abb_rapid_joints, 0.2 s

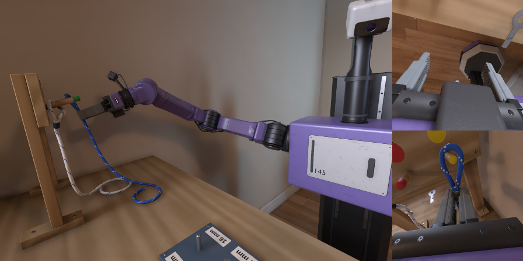R joints 119 64 88 70 48 56 22, 695 -548 232, 92 -28 -27, -32 -94 -13, 12. L joints 168 -13 -33 88 52 -108 3, 443 364 155, 0 0 -100, 0 -100 0, 94. Torso joints 452. Base. Camera 805 132 284, -62 -75 -21, -76 65 -8
T_ROB_R: MoveAbsJ [118.8,64.3,87.6,70.3,48.2,56.1,21.6], vmax, fine, tool0;
T_ROB_R: g_MoveTo 11.6;
T_ROB_L: MoveAbsJ [168.0,-13.3,-33.3,88.1,52.1,-108.0,2.8], vmax, fine, tool0;
T_ROB_L: g_MoveTo 94.0;
Set_torso [451.7];
Set_base [0.0,0.0,0.0];

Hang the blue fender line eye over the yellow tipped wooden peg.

T_ROB_R: MoveAbsJ [116.9,60.1,87.6,63.9,49.8,52.9,21.3], vmax, fine, tool0;
T_ROB_R: g_MoveTo 0.0;
Set_base [-0.1,0.0,0.0];
